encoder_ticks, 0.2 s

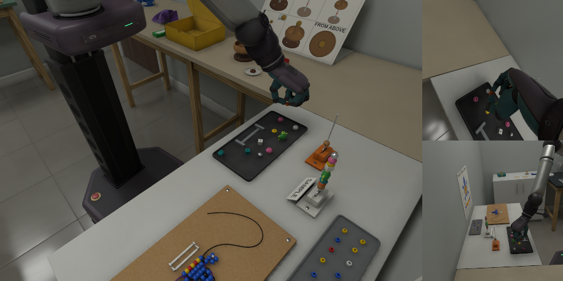R joints 7 66 36 86 -105 19 75, 640 210 71, 0 0 -100, 92 39 0, 2, tips 18 33 107, 18 57 109, 7 44 66, -9 40 58, -21 39 53. Torso joints 767. Camera 842 -355 477, -48 55 -68, 78 63 -4
2128,2798,2463,3025,857,2264,2903,2,18,33,107,18,57,109,7,44,66,-9,40,58,-21,39,53,767

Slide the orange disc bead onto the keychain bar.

2115,2766,2469,2966,1008,2354,2875,0,18,35,105,19,51,105,7,45,63,-10,41,57,-21,40,52,767
